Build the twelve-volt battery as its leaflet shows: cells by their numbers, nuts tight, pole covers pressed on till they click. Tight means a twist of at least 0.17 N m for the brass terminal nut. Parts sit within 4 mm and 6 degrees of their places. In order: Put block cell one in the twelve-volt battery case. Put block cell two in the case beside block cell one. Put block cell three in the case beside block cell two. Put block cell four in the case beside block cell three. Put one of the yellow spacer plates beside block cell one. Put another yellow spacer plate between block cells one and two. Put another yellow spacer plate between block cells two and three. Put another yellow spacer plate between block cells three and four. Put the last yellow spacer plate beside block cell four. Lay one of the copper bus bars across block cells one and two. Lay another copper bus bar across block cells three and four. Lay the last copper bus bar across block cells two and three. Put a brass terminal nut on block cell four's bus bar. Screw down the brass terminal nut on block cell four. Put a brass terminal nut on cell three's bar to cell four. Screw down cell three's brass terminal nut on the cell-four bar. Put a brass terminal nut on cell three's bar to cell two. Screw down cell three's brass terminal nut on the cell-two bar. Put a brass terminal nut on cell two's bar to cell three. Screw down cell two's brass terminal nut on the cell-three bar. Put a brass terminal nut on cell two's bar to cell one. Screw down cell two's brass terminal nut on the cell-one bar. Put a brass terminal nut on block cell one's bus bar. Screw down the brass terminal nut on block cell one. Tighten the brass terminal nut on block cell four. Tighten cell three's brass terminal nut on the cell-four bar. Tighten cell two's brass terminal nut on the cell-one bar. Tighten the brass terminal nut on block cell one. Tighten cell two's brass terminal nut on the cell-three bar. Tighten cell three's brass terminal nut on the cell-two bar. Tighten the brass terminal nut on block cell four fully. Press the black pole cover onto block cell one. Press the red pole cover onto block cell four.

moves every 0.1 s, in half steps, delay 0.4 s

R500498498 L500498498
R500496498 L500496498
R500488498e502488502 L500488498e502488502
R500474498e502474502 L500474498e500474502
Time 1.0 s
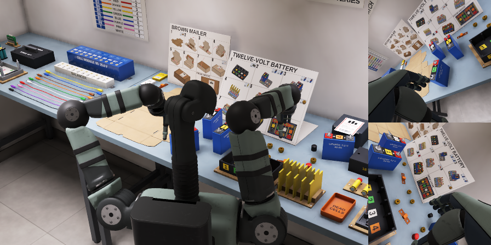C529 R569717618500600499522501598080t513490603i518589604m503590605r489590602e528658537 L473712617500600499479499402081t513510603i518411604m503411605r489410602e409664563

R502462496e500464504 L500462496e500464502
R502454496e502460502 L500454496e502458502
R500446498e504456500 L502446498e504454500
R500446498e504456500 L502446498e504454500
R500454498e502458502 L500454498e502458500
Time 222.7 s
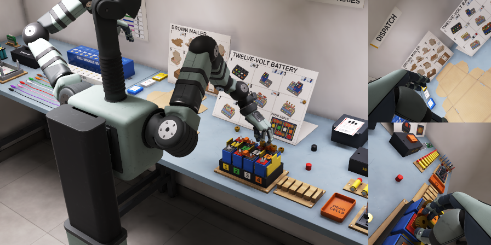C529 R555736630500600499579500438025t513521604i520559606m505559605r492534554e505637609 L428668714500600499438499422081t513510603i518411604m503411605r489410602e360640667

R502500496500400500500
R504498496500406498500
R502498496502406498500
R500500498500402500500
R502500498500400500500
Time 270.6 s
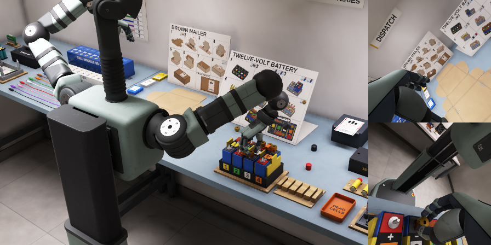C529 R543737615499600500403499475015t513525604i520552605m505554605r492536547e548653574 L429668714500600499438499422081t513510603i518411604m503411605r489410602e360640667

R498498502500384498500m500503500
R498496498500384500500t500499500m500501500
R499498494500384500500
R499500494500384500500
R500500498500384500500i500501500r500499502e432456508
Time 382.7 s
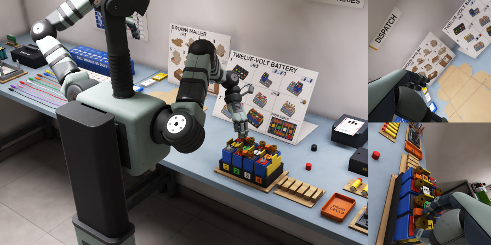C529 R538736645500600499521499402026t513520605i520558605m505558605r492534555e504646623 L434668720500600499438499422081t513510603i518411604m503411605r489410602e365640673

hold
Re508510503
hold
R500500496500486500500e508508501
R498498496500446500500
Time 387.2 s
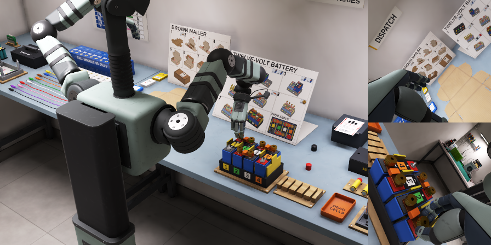C529 R537737645500600499456499410017t513524605i520555605m505554605r492534555e523654619 L434668720500600499438499422081t513510603i518411604m503411605r489410602e365640673

R496498496500616502500t505524490i498489496m499486494
R496496496502614500500t504523491r500500498
R498496496500616500500t503521492i499490497m500487495r500500498
R498498498500614500500t504516494i499493498m500489496r500500498
R500498498502616500500t505515495m500490496r500500498
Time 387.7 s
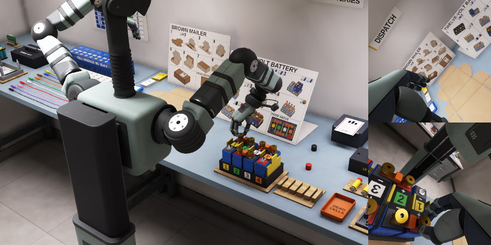C529 R537737644499600499401499485013t512528604i519552604m504554605r492534553e537646602 L434668720500600499438499422081t513510603i518411604m503411605r489410602e365640673

R500498498502616500500t504513495i499494498r500500498
R498498498500616500500t503512496i499495498m500491496r500501498
R498498500500614500500t502513495i499494498r500501498
R500498500500608500500t502516495i499492498m500490496
R500498498502604500500t503521492i499489497m500487495r500501499e446476529
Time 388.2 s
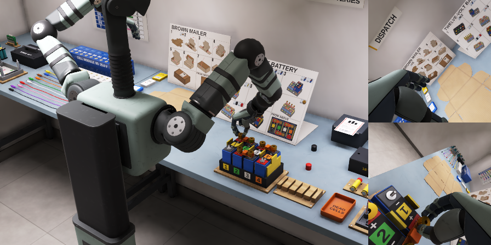C529 R537737644499600500431500573013t512528604i519552605m505554605r492534550e537635590 L434668720500600499438499422081t513510603i518411604m503411605r489410602e365640673

R500498498502598498500t503522491i499489496m500487494e462490528
R502498498500594500500t502520492r500501499e471504537
R502500498500596500500t502518493i498490497m499488495r500501499e476518550
R502498498500600500500t501517494i498491497e464526566
R502498498500606500500t501512496i499494498m499491497
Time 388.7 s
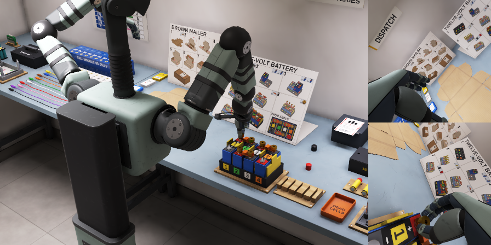C529 R536737644499600500536500593012t514528604i520553605m505555605r492535548e525625591 L434668720500600499438499422081t513510603i518411604m503411605r489410602e365640673

R504498498500612498500t500510497i499495498m500492497
R504498496500616498500t500509497m500493498
R504498496500616500500i499496499m500494498e481548552
R504498496500616500500
R503498494500618500500t501511497
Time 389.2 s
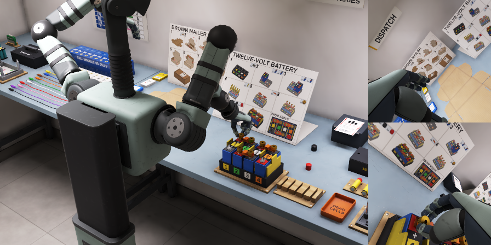C529 R537737645499600500596501528013t514527604i520552605m505554605r492536547e513630608 L434668720500600499438499422081t513510603i518411604m503411605r489410602e365640673

R501498494500616500500t501513496i499496499m500493497
R499498494500614500500t501516495i499495499m500493497e491558535
R499498494500616500500t501517494i499495498m500492496e489554529
R499498494502614502500e506546522
R499498494502614502500t502515495e533538505
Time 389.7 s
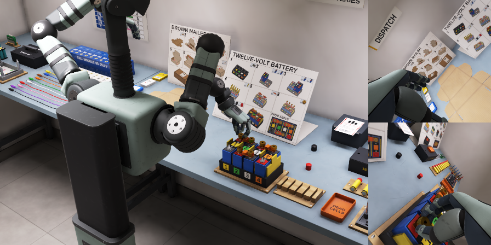C529 R537737645500600499570499429014t513526604i520552605m505553605r492536547e511645620 L434668720500600499438499422081t513510603i518411604m503411605r489410602e365640673

R499498494500614502500t502512496i499496499m499493497e557530489
R499498494500614502500i499497499e585520466
R499498494500614500500e611514440
R499498494500606500500t501512496i499496499e627514412
R500496496500570500500t501513496i500495499m500492497
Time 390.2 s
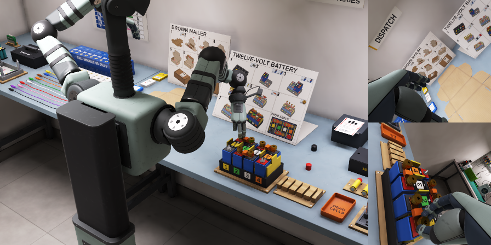C529 R538737645500600499471499404013t513527604i520552605m506554605r492536547e517655622 L434668720500600499438499422081t513510603i518411604m503411605r489410602e365640673

hold
R498498498500504500500t501515495i499493498m500489496
Rt502516494i499493497m499489495
Rt501510497i499495499m499492497
R498496496502498500500t500504499i500498500m500497499
